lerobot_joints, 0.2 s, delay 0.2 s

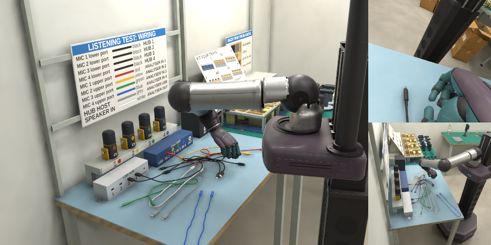R joints -5 92 -65 91 59 85 141, 303 -263 46, -10 -14 -99, -81 59 0, 2, tips 18 34 105, 18 59 107, 6 43 74, -10 40 66, -21 40 59. Torso joints 773. Base. Camera 93 1106 729, 27 -90 -35, -96 -27 -4
{"j1.pos": -4.7, "j2.pos": 92.3, "j3.pos": -65.3, "j4.pos": 91.1, "j5.pos": 59.3, "j6.pos": 85.0, "j7.pos": 140.7, "grip.pos": 2, "thumb_x.pos": 17.6, "thumb_y.pos": 34.4, "thumb_z.pos": 105.2, "index_x.pos": 18.3, "index_y.pos": 59.3, "index_z.pos": 107.0, "middle_x.pos": 6.5, "middle_y.pos": 43.5, "middle_z.pos": 73.9, "ring_x.pos": -9.8, "ring_y.pos": 39.8, "ring_z.pos": 65.9, "little_x.pos": -21.0, "little_y.pos": 39.5, "little_z.pos": 59.2, "t1.pos": 772.9, "forward.pos": 0.0, "left.pos": 0.0, "turn_left.pos": 0.0}

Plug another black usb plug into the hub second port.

{"j1.pos": -16.3, "j2.pos": 91.5, "j3.pos": -65.9, "j4.pos": 94.4, "j5.pos": 54.0, "j6.pos": 73.7, "j7.pos": 124.0, "grip.pos": 4, "thumb_x.pos": 17.2, "thumb_y.pos": 33.5, "thumb_z.pos": 105.8, "index_x.pos": 17.4, "index_y.pos": 60.7, "index_z.pos": 107.5, "middle_x.pos": 6.4, "middle_y.pos": 43.5, "middle_z.pos": 74.6, "ring_x.pos": -9.7, "ring_y.pos": 39.9, "ring_z.pos": 66.0, "little_x.pos": -20.7, "little_y.pos": 39.5, "little_z.pos": 59.3, "t1.pos": 773.6, "forward.pos": 0.0, "left.pos": 0.0, "turn_left.pos": 0.0}
